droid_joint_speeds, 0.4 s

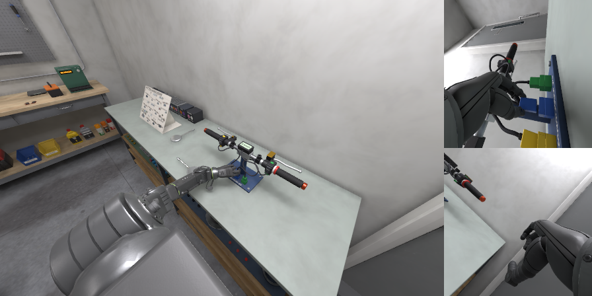R joints 5 75 -62 135 -57 -50 110, 390 -211 159, 62 16 -77, 74 19 64, 31, tips 12 9 91, 13 69 91, 5 36 62, -8 34 55, -18 32 50. L joints 12 39 -15 54 -24 53 12, 564 373 69, 91 -10 -41, -16 82 -55, 11, tips 5 -25 105, 22 -48 107, 7 -48 105, -8 -37 47, -18 -35 43. Torso joints 871. Base. Head 43 40. Camera 114 59 691, 56 53 -64, 69 -73 0

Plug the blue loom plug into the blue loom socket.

[0.00, 0.00, 0.00, 0.00, 0.00, 0.00, 0.00, 0.61, 0.000, 0.000, 0.000, 0.000, 0.000, 0.000, 0.000, 0.000, 0.000, 0.000, 0.000, 0.000, 0.000, 0.000, 0.000, 0.04, -0.04, -0.01, -0.10, 0.00, 0.05, -0.05, 1.00, 0.000, 0.000, 0.000, 0.000, 0.000, 0.000, 0.000, 0.000, 0.000, 0.000, 0.000, 0.000, 0.000, 0.000, 0.000, 0.000, 0.000, 0.000, 0.000, 0.00, 0.00]
